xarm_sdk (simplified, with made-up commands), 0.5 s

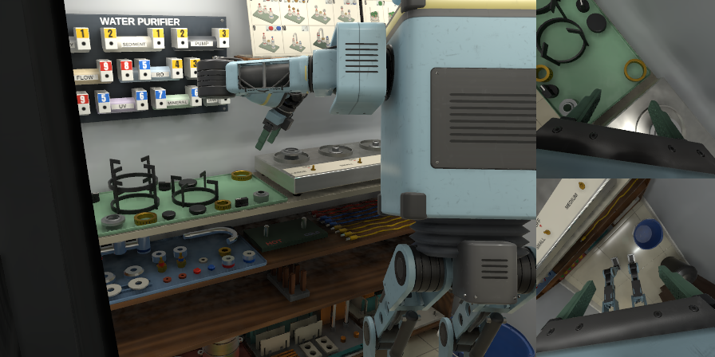R 310 -97 1053, 0 0 -100, 0 -100 0, 110. L 393 458 927, 18 42 -89, 92 -39 1, 83. Base. Camera -1009 421 1287, 95 2 -33, 2 -100 1
right.set_servo_cartesian([309.7, -96.9, 1053.1, 180.0, -0.2, 0.0])
right.set_gripper_position(850)
left.set_servo_cartesian([393.4, 458.4, 927.2, 179.6, -27.5, 67.5])
left.set_gripper_position(638)
base.move(0.0, 0.0, 0.0)

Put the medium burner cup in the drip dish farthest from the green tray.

right.set_servo_cartesian([309.7, -97.5, 1053.1, 179.9, -0.3, 0.0])
left.set_servo_cartesian([293.5, 569.0, 936.2, 179.9, -25.6, 75.4])
left.set_gripper_position(613)
base.move(0.1, -0.1, 0.0)
